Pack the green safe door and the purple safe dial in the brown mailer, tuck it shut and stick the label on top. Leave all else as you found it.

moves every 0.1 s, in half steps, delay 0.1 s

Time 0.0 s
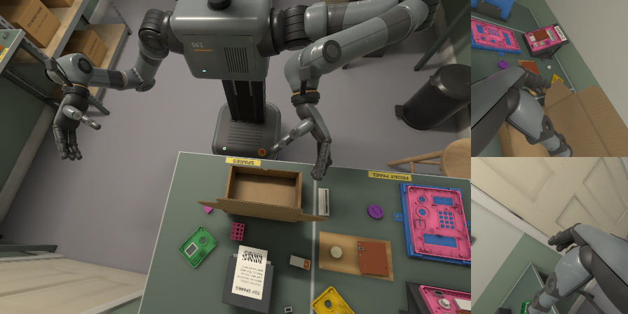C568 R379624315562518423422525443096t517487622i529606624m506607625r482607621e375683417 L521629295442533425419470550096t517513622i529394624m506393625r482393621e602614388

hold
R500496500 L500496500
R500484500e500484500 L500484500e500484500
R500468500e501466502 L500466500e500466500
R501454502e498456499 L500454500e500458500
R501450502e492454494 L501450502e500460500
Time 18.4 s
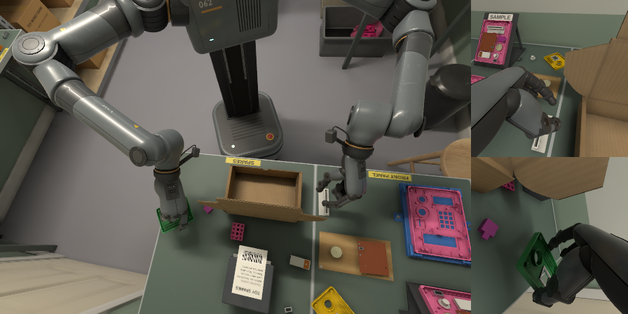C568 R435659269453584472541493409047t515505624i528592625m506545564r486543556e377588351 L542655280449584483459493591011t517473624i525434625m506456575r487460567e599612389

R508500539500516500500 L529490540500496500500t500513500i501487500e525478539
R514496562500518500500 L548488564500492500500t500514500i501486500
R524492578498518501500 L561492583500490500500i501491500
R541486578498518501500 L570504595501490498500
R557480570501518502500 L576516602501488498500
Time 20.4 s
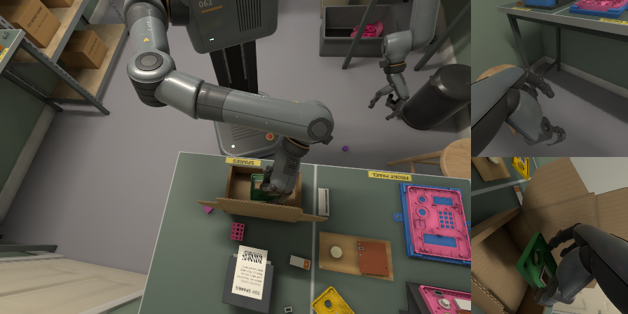C568 R506651284445583499491493401047t514505623i528592625m506545564r486543556e450590331 L619700371464587465423494564036t516489624i527418625m506456575r487460567e606581440

L568574586501486498500e512550497
L564576587501484498500
L563574583501484498500
L563578591502484499500
L562574589501484498500
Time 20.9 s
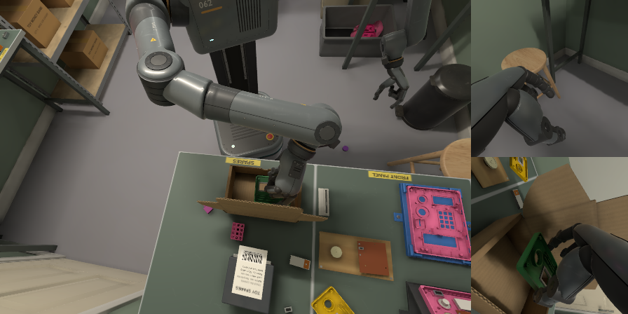C568 R507651284446584499489492401047t514505623i528592625m506545564r486543556e452591331 L637721395470587462415494552036t516489624i527418625m506456575r487460567e608598440

L556566583501486498500
L552554573501488498500
L541540555501490498500
L529526540501492498500
L518514522501494498500
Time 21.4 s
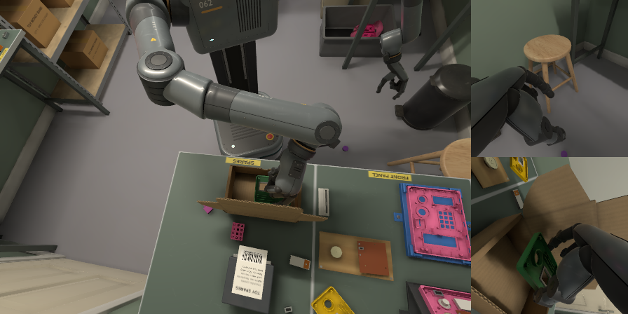C568 R507651284445584499490492401047t514505623i528592625m506545564r486543556e452591331 L650735413475588459410494544036t516489624i527418625m506456575r487460567e607615441

hold
hold
hold
R500504500
R504518499
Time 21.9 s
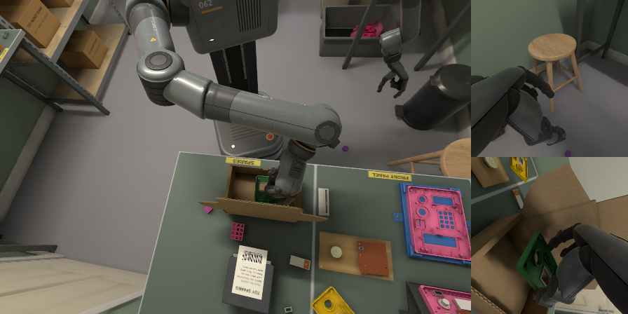C568 R507652284445584499490492401047t514505623i528592625m506545564r486543556e452591331 L651735414476588460410495542036t516489624i527418625m506456575r487460567e607615441

R506536498
R506554498t503513500i499486500
R504566499
R502566499
R500558500
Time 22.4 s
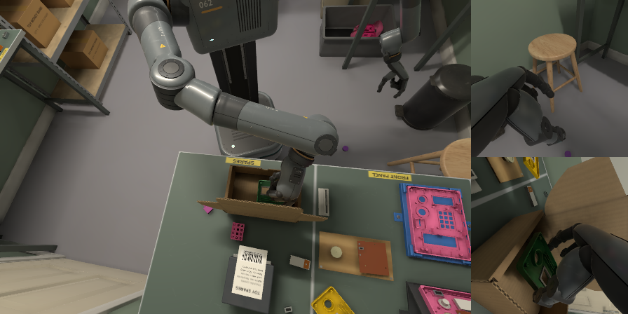C568 R509667283445584499489492401047t515504623i528591625m506545564r486543556e456599332 L651735414476588460410495542036t516489624i527418625m506456575r487460567e607615442

R498542501
R498528501
R500520500
R500516500t501511501i499490501
R500510500t501504500i500497500
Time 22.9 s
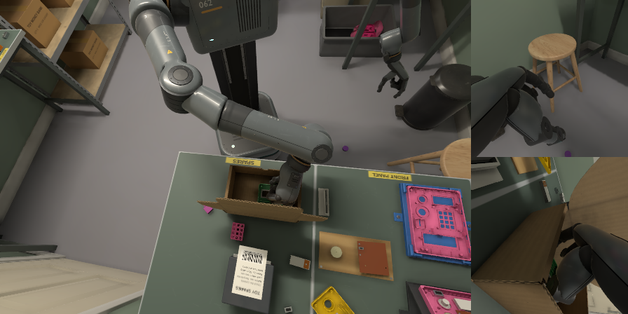C568 R509675283445584499489492401047t515504624i528591625m506545564r486543556e457603333 L651735414476588460410495542036t516489624i527418625m506456575r487460567e607615442

Rt500499500i500501500
Ri500501500
Rt500498500i500501500
Rt500498500i500502500
Rt500494500i500504500m500500502r500499502
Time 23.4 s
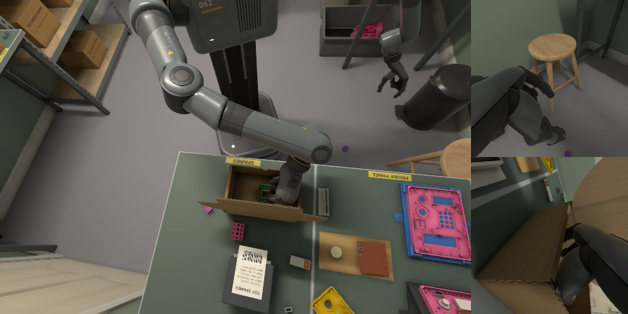C568 R509675283445584499489492401051t515502623i528594625m506545564r486543556e457604333 L651735414476588460410495542036t516489624i527418625m506456575r487460567e607615442

Rt501495500i500503500m500500506r500499505
Ri500501500r500499505
Rt502499500m500500506r500499506
Ri500499500m500500505r500499505
Rm500499505r500499504
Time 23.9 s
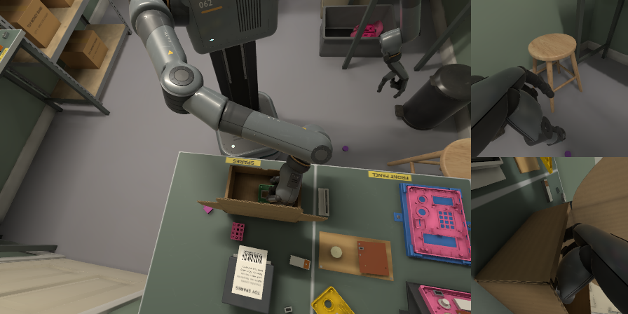C568 R509675283445584499489492401057t517497623i528597625m506544572r487541564e457604333 L651735414476588460410495542036t516489624i527418625m506456575r487460567e607615442

R500496500
R500478500r500500501
R500456500
R498434501
R493420504e474464488
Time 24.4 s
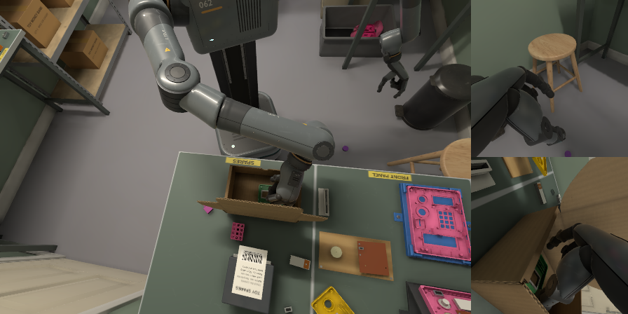C568 R509666283446584499490492401056t517497623i528596625m506543575r487540566e455598332 L651735414476588460410495542036t516489624i527418625m506456575r487460567e607615442

R461424516497504488500e429458479
R423438528494508477500e384454474
R395456535493510475500e364464484
R386470538494512477500t500503500i500495500e357480498
R383480534494510479500t500509500i499490500e359484514
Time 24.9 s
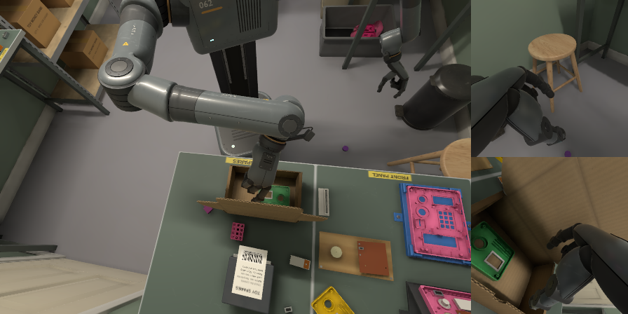C568 R488651291462592497482489402055t517497624i528595625m506543575r487540566e425589328 L651735414476588459410495542036t516489624i527418625m506456575r487460567e607615441

R381484529493510479500t500502500i500497500
R380488523494510479500t500507501i500493501m500500499r500500499
R380486515494510477500t500504500i500495500m500501500r500500501
R377486505494510477500r500500501
R379486496494510477500
